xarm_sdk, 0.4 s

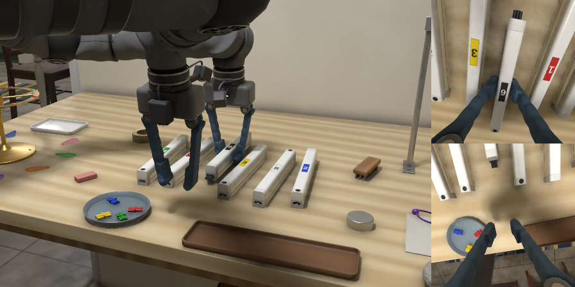R 457 160 71, 7 7 -100, 73 -68 0, 30. L 626 339 22, 5 5 -100, -74 68 0, 20. Camera 261 -555 410, 32 88 -35, 94 -35 0
right.set_servo_cartesian([457.2, 159.9, 70.6, -179.8, -5.7, 46.9])
right.set_gripper_position(204)
left.set_servo_cartesian([625.8, 338.8, 22.0, 180.0, 3.9, -132.6])
left.set_gripper_position(136)

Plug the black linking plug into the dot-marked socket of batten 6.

right.set_servo_cartesian([459.1, 162.4, 70.6, -179.8, -5.7, 46.9])
left.set_servo_cartesian([618.4, 331.3, 69.5, 179.9, 3.9, -132.6])
left.set_gripper_position(1)
